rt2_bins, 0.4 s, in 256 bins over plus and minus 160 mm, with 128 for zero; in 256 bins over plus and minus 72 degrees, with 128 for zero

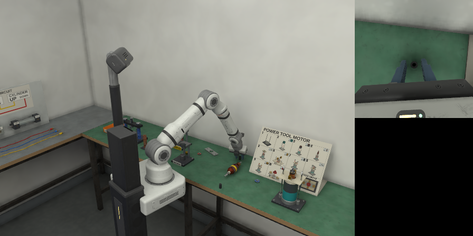R 714 -27 822, 45 17 -88, 39 -92 1, 33. Base. Camera -795 -1213 1899, 59 71 -38, 77 -64 -3

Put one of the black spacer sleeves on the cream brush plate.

0 128 128 128 128 128 128 255 128 128 128
